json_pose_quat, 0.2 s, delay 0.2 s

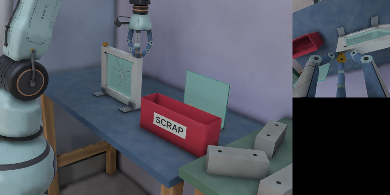R 404 152 241, 1 1 -100, 54 84 1, 21, tips 0 -18 146, 16 10 146, -16 9 146. Base. Camera -85 -907 512, 42 83 -36, 90 -43 5
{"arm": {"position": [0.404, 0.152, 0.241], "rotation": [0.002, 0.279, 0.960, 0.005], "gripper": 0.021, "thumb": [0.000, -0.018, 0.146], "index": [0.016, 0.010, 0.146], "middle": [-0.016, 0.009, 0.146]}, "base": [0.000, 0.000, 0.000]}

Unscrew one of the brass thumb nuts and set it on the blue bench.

{"arm": {"position": [0.403, 0.154, 0.242], "rotation": [0.002, -0.198, 0.980, 0.002], "gripper": 0.006, "thumb": [0.000, -0.006, 0.141], "index": [0.004, 0.000, 0.139], "middle": [0.000, 0.003, 0.138]}}
